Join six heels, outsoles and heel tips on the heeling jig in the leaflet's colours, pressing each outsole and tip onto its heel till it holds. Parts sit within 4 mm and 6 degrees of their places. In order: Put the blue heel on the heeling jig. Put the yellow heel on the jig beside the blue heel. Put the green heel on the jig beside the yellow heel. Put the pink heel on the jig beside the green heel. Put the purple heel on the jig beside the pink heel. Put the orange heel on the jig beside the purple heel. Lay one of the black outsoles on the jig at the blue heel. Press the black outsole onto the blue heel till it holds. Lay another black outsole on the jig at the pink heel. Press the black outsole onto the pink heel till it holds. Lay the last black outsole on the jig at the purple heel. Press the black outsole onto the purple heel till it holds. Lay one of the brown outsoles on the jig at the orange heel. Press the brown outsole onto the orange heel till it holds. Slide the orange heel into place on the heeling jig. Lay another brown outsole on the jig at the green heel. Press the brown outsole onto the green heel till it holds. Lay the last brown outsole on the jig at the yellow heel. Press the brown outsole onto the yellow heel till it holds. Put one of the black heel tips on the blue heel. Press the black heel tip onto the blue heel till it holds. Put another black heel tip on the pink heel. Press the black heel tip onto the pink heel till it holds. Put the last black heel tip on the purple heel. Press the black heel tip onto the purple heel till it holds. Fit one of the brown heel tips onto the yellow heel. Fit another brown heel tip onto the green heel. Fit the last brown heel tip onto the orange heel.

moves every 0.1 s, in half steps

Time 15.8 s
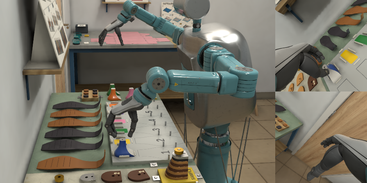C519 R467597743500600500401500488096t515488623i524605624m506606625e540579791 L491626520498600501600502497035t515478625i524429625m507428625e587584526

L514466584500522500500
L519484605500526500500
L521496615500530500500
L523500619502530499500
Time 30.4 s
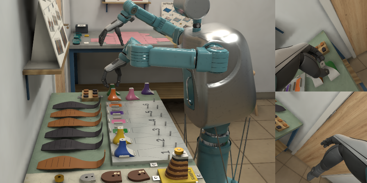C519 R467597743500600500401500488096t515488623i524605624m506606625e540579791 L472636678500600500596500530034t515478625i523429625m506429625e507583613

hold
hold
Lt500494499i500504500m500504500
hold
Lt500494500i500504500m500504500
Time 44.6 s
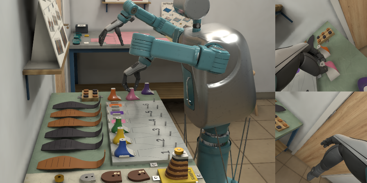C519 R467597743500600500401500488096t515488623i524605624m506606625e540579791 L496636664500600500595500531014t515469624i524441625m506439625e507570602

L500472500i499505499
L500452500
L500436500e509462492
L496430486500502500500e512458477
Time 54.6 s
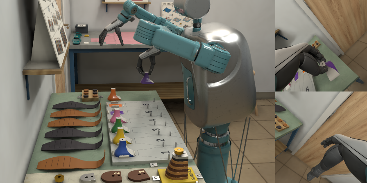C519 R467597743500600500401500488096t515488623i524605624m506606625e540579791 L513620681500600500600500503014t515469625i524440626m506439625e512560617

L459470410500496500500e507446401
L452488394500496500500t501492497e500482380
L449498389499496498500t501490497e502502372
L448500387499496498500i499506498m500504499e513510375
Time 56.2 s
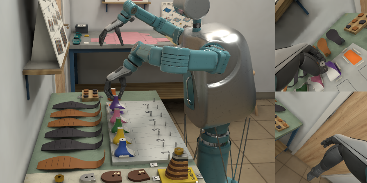C519 R467597743500600500401500488096t515488623i524605624m506606625e540579791 L480627608500600500599500513014t515469624i524440626m506439625e534570544

L500500500
hold
L500502500
L500510500503502501500
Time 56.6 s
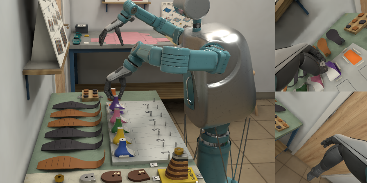C519 R467597743500600500401500488096t515488623i524605624m506606625e540579791 L480627608500600500599500512014t515469625i524440626m506439625e534571544

L499518498505504504500
L499522498505502504500
L498520501
L498518501
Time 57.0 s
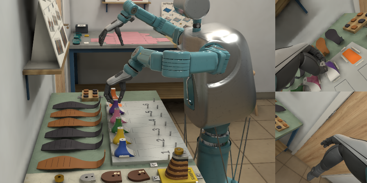C519 R467597743500600500401500488096t515488623i524605624m506606625e540579791 L480632608498600503599502511014t515469625i524440626m506439625e535574543

L500512500
L500506500
L500502500
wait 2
Lt500496499i500502499m500501500
Lt499500500i500501500m500501500
Lt500501500i500499500m500499500
Lt500502500i500498500m500498500
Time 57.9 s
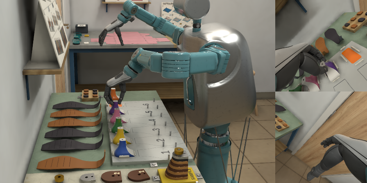C519 R467597743500600500401500488096t515488623i524605624m506606625e540579791 L480633608498600503599502511016t514470625i524440626m506439626e535575543

Lt500502500i500497500m500497500
Lt500503500i500497500m500497500
Lt500507500i500491500m500492500
Li500491500
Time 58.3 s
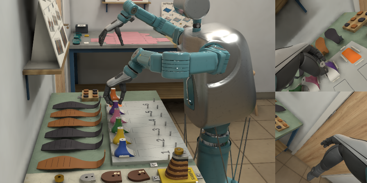C519 R467597743500600500401500488096t515488623i524605624m506606625e540579791 L480633608498600503599502511024t514474625i524435626m506435626e535575543

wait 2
Li500499499
Li500500499
Lt501500500m501499500
hold
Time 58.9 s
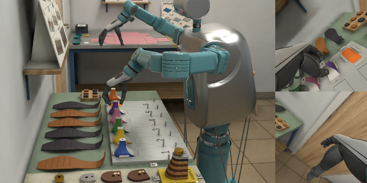C519 R467597743500600500401500488096t515488623i524605624m506606625e540579791 L480633608498600503599502511034t514478625i524429625m506429626e535575543

L500490500
L499470503
L497454523
L493454560500498500500e459460545
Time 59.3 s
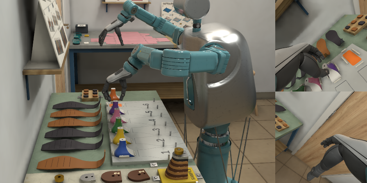C519 R467597743500600500401500488096t515488623i524605624m506606625e540579791 L480627610498600503599502511035t515478625i524429625m507428626e534572544

L490466594499496498500
L487484614496496498500
L486496624497496499500
L487500625499494498500e433486624
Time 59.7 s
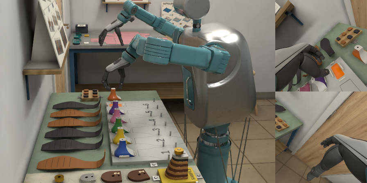C519 R467597743500600500401500488096t515488623i524605624m506606625e540579791 L477623633499600501599501514035t515478625i524429625m507428626e518566564

L486502624499494498500
L487504621497496499500
L490514598500496500500
L494526561
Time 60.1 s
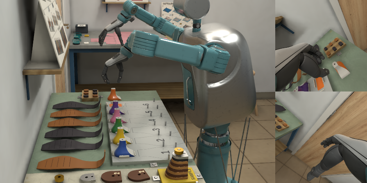C519 R467597743500600500401500488096t515488623i524605624m506606625e540579791 L474624657501600500598499518035t515478625i524429625m507428626e509566589

L498526529
L499514510
hold
hold
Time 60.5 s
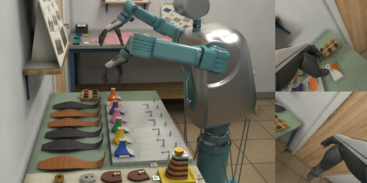C519 R467597743500600500401500488096t515488623i524605624m506606625e540579791 L474628661500600500598500519035t515478625i524429625m507428626e508569593

hold
L500512500
L500524500498502501500e499504503
L500532500
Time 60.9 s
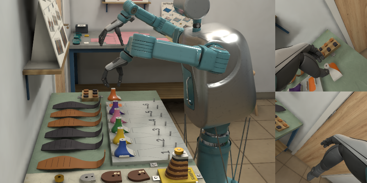C519 R467597743500600500401500488096t515488623i524605624m506606625e540579791 L474631661500600500598500518035t515478625i524429625m507428626e508569593

L500532500
L500530500
L500522500
hold
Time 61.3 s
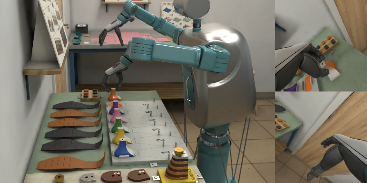C519 R467597743500600500401500488096t515488623i524605624m506606625e540579791 L474636661500600500598500518035t515478625i524429625m507428626e507572594

hold
L500500500
hold
Lt500495499i500502500m500504499
Lt500493499i500504500m500506499
Lt500494500m500506500
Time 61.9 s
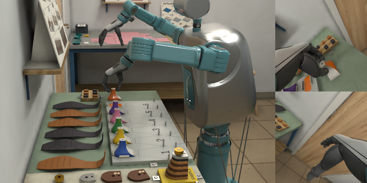C519 R467597743500600500401500488096t515488623i524605624m506606625e540579791 L474636661500600500598500518027t515474624i524431625m507433625e507573594

Lt500496500i500504500m500505500
Lt500497500i500504500m500505500
Lt500496500i500504500m500505500
Lt500496500i500504500m500505500
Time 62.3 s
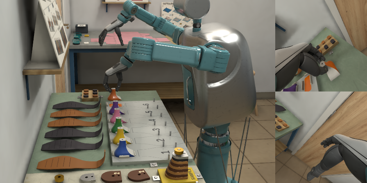C519 R467597743500600500401500488096t515488623i524605624m506606625e540579791 L474636661500600500598500518018t515470624i524436625m507438625e507573594

Lt500496500i500504500m500502500
Lt500501500i500504500m499500500
Li500504500
Lt500497499i499500500m500502499
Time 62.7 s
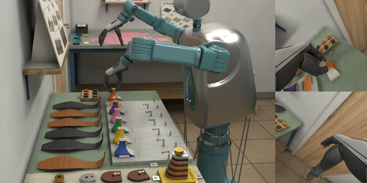C519 R467597743500600500401500488096t515488623i524605624m506606625e540579791 L474636661500600500598500518017t515471625i524439625m506438626e507573594

Lt500491498i499501499m500504498
L500498500
L500480500t501491498i500502499m500504499
L500460500i500503499
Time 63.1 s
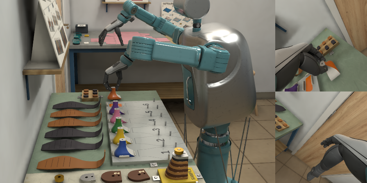C519 R467597743500600500401500488096t515488623i524605624m506606625e540579791 L474634661500600500598500518015t515468624i524438625m506439625e507572594

L500440500m500505498
L499430494t500492498i499504499e510458490
L502434468499502498500
L507446440499504498500
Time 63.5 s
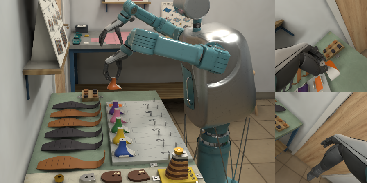C519 R467597743500600500401500488096t515488623i524605624m506606625e540579791 L474620657500600500599500517014t516468624i524439625m506439625e509564590

L508468407500504500500
L512492389500506500500t500491497e537496388
L511518396t500490497m500506498
L510536418500504500500t500489497i499504499
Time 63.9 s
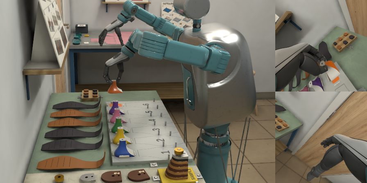C519 R467597743500600500401500488096t515488623i524605624m506606625e540579791 L477620635500600500599500513014t516468624i524438625m507439625e516564569

L505544453
L502542480
L501526497499500498500
hold
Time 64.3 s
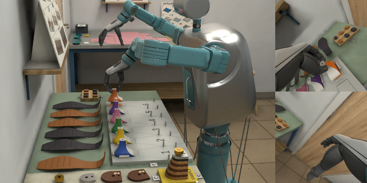C519 R467597743500600500401500488096t515488623i524605624m506606625e540579791 L477627631500600500599500512014t516468624i523438625m507439626e518569563

L500500500
hold
L500502500
L500510500498502501500
L500518500498504504500
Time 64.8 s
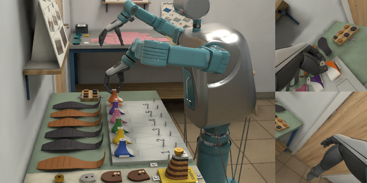C519 R467597743500600500401500488096t515488623i524605624m506606625e540579791 L477628631500600499599501511014t516468624i523438625m507439626e518569563

L500522500498502504500
L500520500498502504500
L500518500
L500514500500500500500
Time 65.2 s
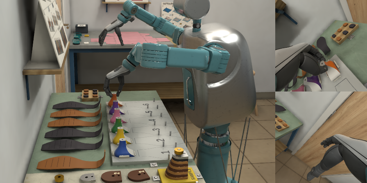C519 R467597743500600500401500488096t515488623i524605624m506606625e540579791 L477632631497600498599503510014t516468624i523438625m507439626e517572563

hold
Le501492502
L500500500
hold
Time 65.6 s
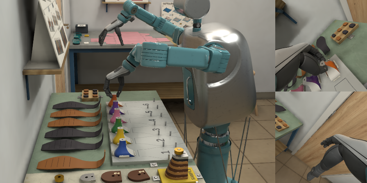C519 R467597743500600500401500488096t515488623i524605624m506606625e540579791 L477633631498600498599503510014t515468624i523438625m507439626e517571564

Lt500493498i500503499m499505498
Lt500497500i500501500m500502500
Lt500501500i500499500m500499500
Lt500501500i500498500
Lt500502500i500498500m500498500
Lt500502500i500497500m500497500
Lt500506500i500494500m500493500
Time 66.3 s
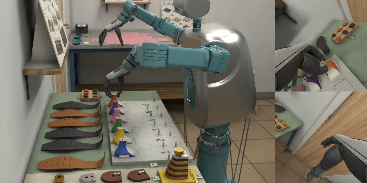C519 R467597743500600500401500488096t515488623i524605624m506606625e540579791 L477633631498600498599503510019t515470625i524436625m507437626e517571564

Lt500510500i500489500m500489500
Lt500515500i500485500m500485500
Lt500517500i500483500m500483500
Lt500518500i500482500m500482500
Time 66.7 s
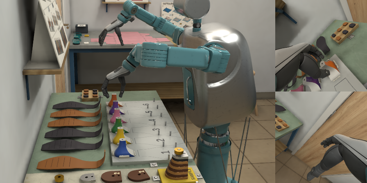C519 R467597743500600500401500488096t515488623i524605624m506606625e540579791 L477633631498600498599503510049t515484625i524420625m507421626e517571564

Lt500516499i500485500m500485499
hold
hold
hold
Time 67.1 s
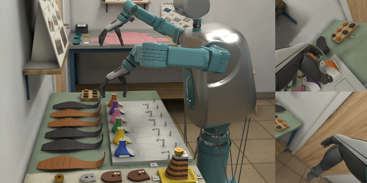C519 R467597743500600500401500488096t515488623i524605624m506606625e540579791 L477633631498600498599503510079t515500624i524406626m507406625e517571564

Lt500501500
L500500496500498500500
L490494471502486499500
L481486439503472501500
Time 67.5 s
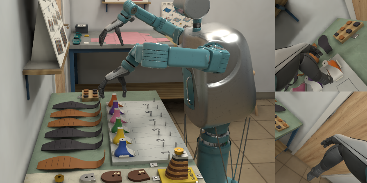C519 R467597743500600500401500488096t515488623i524605624m506606625e540579791 L476632627498600498599502517080t515501624i524406626m507406625e518571562

L472478412504460502500
L466474395505452501500e536492454
L464476387505446501500e534492459
L463480385504444502500e532496463
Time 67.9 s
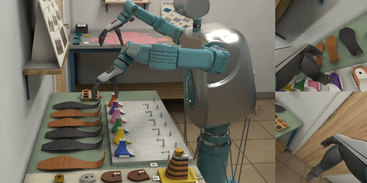C519 R467597743500600500401500488096t515488623i524605624m506606625e540579791 L469627605497600502586502551080t515501624i524406625m507406625e525570553

L465494384504444502500e525504472
L465504384505442504500
L465516384503442505500
L466522386503442505500
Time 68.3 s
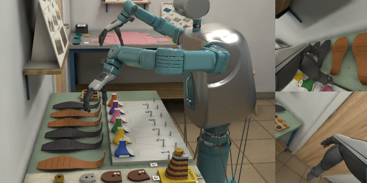C519 R467597743500600500401500488096t515488623i524605624m506606625e540579791 L461629580493600503557501582080t515501624i524406625m507406625e530573547

L464520387503444505500e505516493
L464516387501444506500e497508502
L464512387500446507500
L463508385500450507500
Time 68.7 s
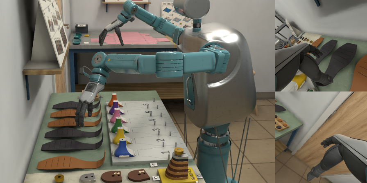C519 R467597743500600500401500488096t515488623i524605624m506606625e540579791 L454632555488599501520501598080t515501624i524406625m507406625e530576547

L461506386501450506500
L463508392500452504500
L474518423498466504500
L483526454498480504500
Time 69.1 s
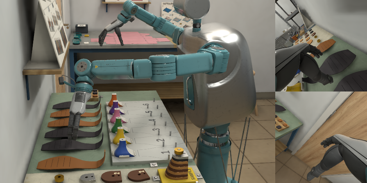C519 R467597743500600500401500488096t515488623i524605624m506606625e540579791 L447635535486599498490501599080t515501624i524406625m507406625e525580552

L492520482
L497508495
hold
hold
hold
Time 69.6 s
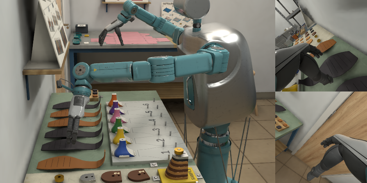C519 R467597743500600500401500488096t515488623i524605624m506606625e540579791 L447637534485599497488501599080t515501624i524406625m507406625e523581553

hold
L500512500
L500524500e498504501
L498534501
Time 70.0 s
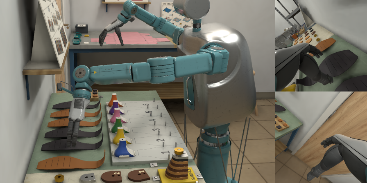C519 R467597743500600500401500488096t515488623i524605624m506606625e540579791 L447640534485599497488501599080t515501624i524406625m507406625e523582553

L499534503501500502500
L501530502
L500524500
hold
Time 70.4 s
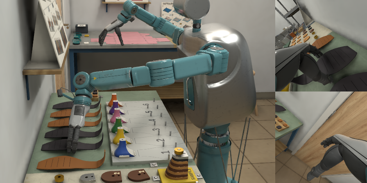C519 R467597743500600500401500488096t515488623i524605624m506606625e540579791 L446646534485599498488501599080t515501624i524406625m507406625e523585554

L500504500
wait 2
L500500500
L500498500
Lm499499501
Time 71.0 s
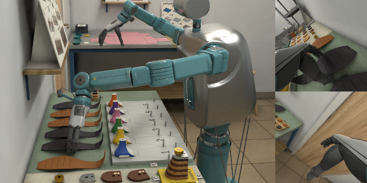C519 R467597743500600500401500488096t515488623i524605624m506606625e540579791 L446645534485599497488501599080t515501624i524406625m507406625e523585554

L500498500
hold
Lm500501500
Lt500495501i500502500m500502500
Lt500493501i500505500m500504500
Lt500494500m500504499
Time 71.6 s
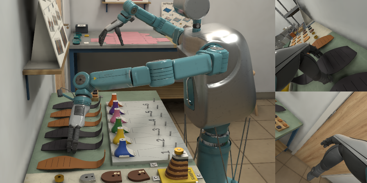C519 R467597743500600500401500488096t515488623i524605624m506606625e540579791 L446645534484599498488501599075t515497625i524408625m506407626e523585553

Li500505500m500504500
Lt500502500i500499500m500505500
Li500499500m501505500
Lm501505500
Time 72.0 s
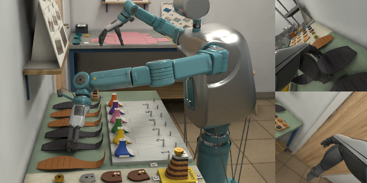C519 R467597743500600500401500488096t515488623i524605624m506606625e540579791 L446645534484599498488501599072t515497625i524409625m506413626e523585553

Lm500505500
Lt500501500m500505500
Lt500498500i500501500m500501500
Lt500493500i500503500m500501499
